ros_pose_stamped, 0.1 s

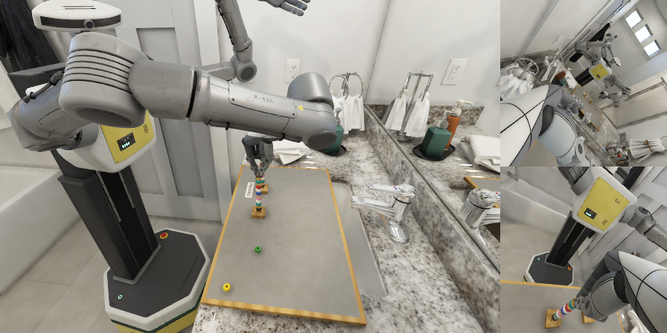R 600 -121 166, -1 -1 -100, -92 38 0, 0, tips 17 43 133, 18 53 134, 7 49 68, -11 47 60. L 609 230 551, 50 -85 -19, -77 -53 35, 104, tips 9 10 133, 25 -112 135, 7 -113 135, -11 -113 131. Base. Camera 716 -609 512, -23 80 -55, 97 26 -2
right_pose: {position: {x: 0.6002, y: -0.1207, z: 0.1656}, orientation: {x: 0.556, y: -0.831, z: 0.003, w: 0.008}}
right_gripper: {position: 0.0000}
right_thumb: {thumb_x: 0.0174, thumb_y: 0.0433, thumb_z: 0.1331}
right_index: {index_x: 0.0184, index_y: 0.0535, index_z: 0.1345}
right_middle: {middle_x: 0.0072, middle_y: 0.0486, middle_z: 0.0676}
right_ring: {ring_x: -0.0108, ring_y: 0.0467, ring_z: 0.0603}
left_pose: {position: {x: 0.6086, y: 0.2296, z: 0.5514}, orientation: {x: 0.729, y: -0.255, z: 0.484, w: 0.411}}
left_gripper: {position: 0.1037}
left_thumb: {thumb_x: 0.0088, thumb_y: 0.0099, thumb_z: 0.1331}
left_index: {index_x: 0.0249, index_y: -0.1125, index_z: 0.1348}
left_middle: {middle_x: 0.0065, middle_y: -0.1125, middle_z: 0.1353}
left_ring: {ring_x: -0.0114, ring_y: -0.1133, ring_z: 0.1313}
base: {forward: 0.0000, left: 0.0000, turn_left: 0.000}

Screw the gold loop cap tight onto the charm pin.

right_pose: {position: {x: 0.6017, y: -0.1209, z: 0.1658}, orientation: {x: 0.496, y: -0.868, z: 0.003, w: 0.000}}
right_thumb: {thumb_x: 0.0224, thumb_y: 0.0773, thumb_z: 0.1141}
right_index: {index_x: 0.0256, index_y: 0.0215, index_z: 0.1145}
right_middle: {middle_x: 0.0072, middle_y: 0.0481, middle_z: 0.0680}
right_ring: {ring_x: -0.0108, ring_y: 0.0460, ring_z: 0.0607}
left_pose: {position: {x: 0.6088, y: 0.2294, z: 0.5514}, orientation: {x: 0.729, y: -0.256, z: 0.484, w: 0.410}}
